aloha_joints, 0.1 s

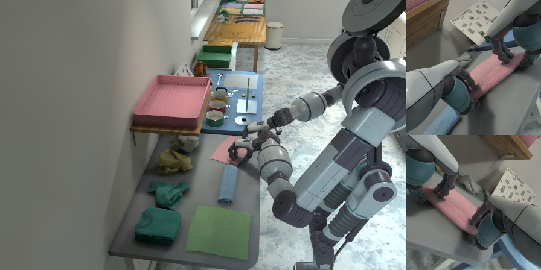R joints -12 47 -15 127 -11 -53 60, 447 -331 766, 22 -7 -97, 96 -14 23, 28, tips 21 34 153, 30 82 155, 6 82 155. L joints 46 20 -80 109 -9 -67 60, 498 -178 766, 22 -6 -97, -86 47 -22, 28, tips 21 -34 153, 30 -82 154, 5 -82 154. Torso joints 535. Base. Camera 456 1285 1892, 13 -82 -56, -99 -15 -1
[0.797, 0.353, -1.401, 1.900, -0.153, -1.176, 1.047, 0.23, 0.021, -0.034, 0.153, 0.030, -0.082, 0.154, 0.005, -0.082, 0.154, -0.201, 0.829, -0.259, 2.210, -0.200, -0.928, 1.055, 0.23, 0.021, 0.034, 0.153, 0.030, 0.082, 0.155, 0.006, 0.082, 0.155, 0.535, 0.000, 0.000, 0.000]

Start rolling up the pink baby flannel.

[0.798, 0.353, -1.401, 1.900, -0.152, -1.176, 1.047, 0.22, 0.021, -0.036, 0.153, 0.030, -0.082, 0.154, 0.005, -0.081, 0.154, -0.198, 0.827, -0.261, 2.208, -0.200, -0.929, 1.054, 0.21, 0.021, 0.035, 0.154, 0.030, 0.080, 0.155, 0.006, 0.080, 0.155, 0.535, 0.000, 0.000, 0.000]
